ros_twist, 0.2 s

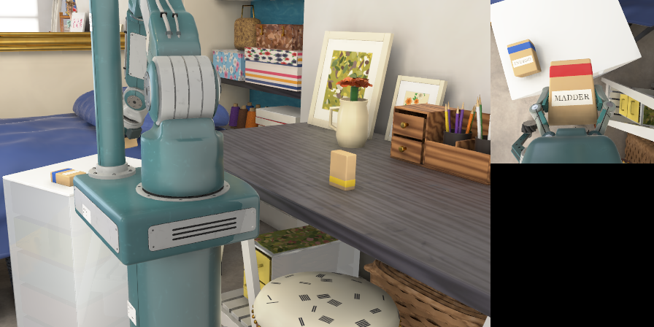R 115 626 785, -7 63 -77, 99 15 4, 58. Base. Camera -381 -885 1126, 50 83 -25, 86 -51 1

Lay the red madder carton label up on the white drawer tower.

twist: {linear: {x: -0.074, y: 0.211, z: -0.076}, angular: {x: 0.44, y: 0.29, z: 0.51}}
gripper: {position: 0.048}
cmd_vel: {linear: {x: 0.000, y: 0.000}, angular: {z: 0.00}}
